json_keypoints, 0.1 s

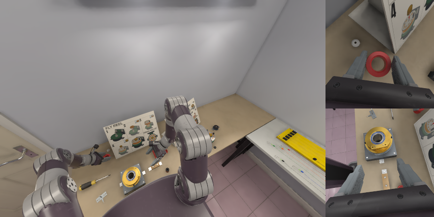R 324 -98 194, 0 66 -75, 100 0 1, 75. L 549 202 68, 29 -50 -81, -86 -51 0, 56. Base. Camera 18 -37 947, 65 -33 -69, -45 -89 0
{"right": {"points": [323.2, -177.2, 283.9, 276.3, -98.3, 193.2, 371.1, -98.3, 193.8]}, "left": {"points": [513.9, 262.1, 165.1, 516.5, 182.4, 67.7, 582.0, 220.8, 67.6]}, "base": [0.0, 0.0, 0.000]}

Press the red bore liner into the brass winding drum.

{"right": {"points": [322.7, -177.3, 284.2, 275.9, -98.4, 193.5, 370.6, -98.4, 194.1]}, "left": {"points": [481.2, 262.9, 198.8, 484.8, 184.7, 102.0, 542.8, 216.0, 101.4]}, "base": [0.1, 0.0, -0.001]}
